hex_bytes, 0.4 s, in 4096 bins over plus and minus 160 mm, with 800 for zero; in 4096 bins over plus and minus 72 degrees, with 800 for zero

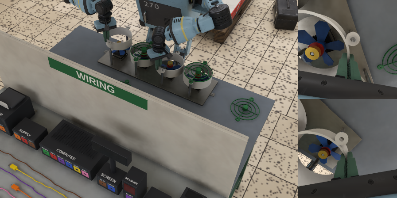R -220 1288 1667, -1 100 -1, -91 -1 -41, 3. L 65 1340 1498, 0 100 0, -91 0 -42, 4. Base. Camera 1445, 1 73 69, 100 -1 0

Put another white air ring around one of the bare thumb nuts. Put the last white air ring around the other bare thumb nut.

7FE80187B800800800FFE800800800800800800FFF800800800
